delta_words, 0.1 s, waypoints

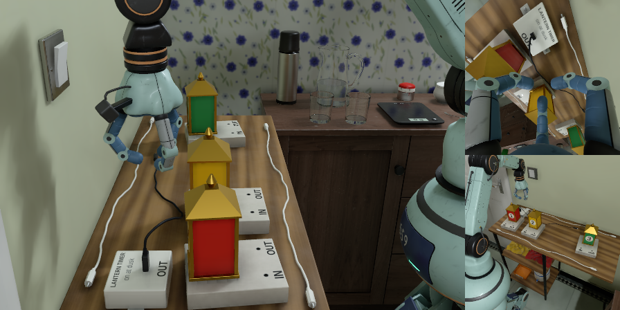R -118 309 678, 0 100 5, -54 -4 84, 31, tips 0 -24 132, 20 12 132, -21 12 132. Base. Camera 493, 0 40 92, 100 -1 0

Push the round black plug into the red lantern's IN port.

R away 1 tipaway 0 open 1t500501500i500500500m500500501 B493460502
